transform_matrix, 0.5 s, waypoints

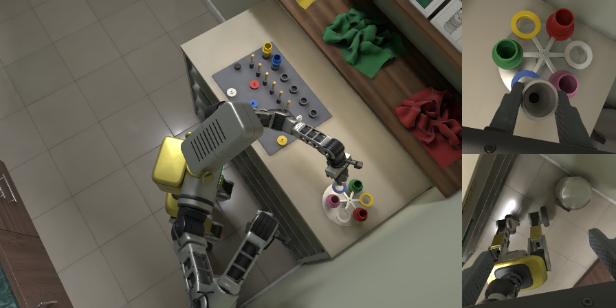R 280 -189 473, 0 0 -100, 0 -100 0, 110. L 585 153 196, 44 -22 -87, -45 -89 0, 36. Base. Camera 218 -345 1666, -7 32 -95, 97 24 1
right matrix: 1.000 0.000 0.000 0.280 0.000 -1.000 -0.001 -0.189 0.000 0.001 -1.000 0.473; gripper: 0.110
left matrix: 0.776 -0.449 0.443 0.585 -0.391 -0.893 -0.222 0.153 0.496 -0.001 -0.868 0.196; gripper: 0.036
base: 0.000 0.000 0.000

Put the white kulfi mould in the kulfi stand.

right matrix: 1.000 0.000 0.000 0.280 0.000 -1.000 0.000 -0.189 0.000 0.000 -1.000 0.473
left matrix: 0.705 -0.577 0.412 0.633 -0.500 -0.816 -0.288 0.071 0.503 -0.003 -0.864 0.190; gripper: 0.026
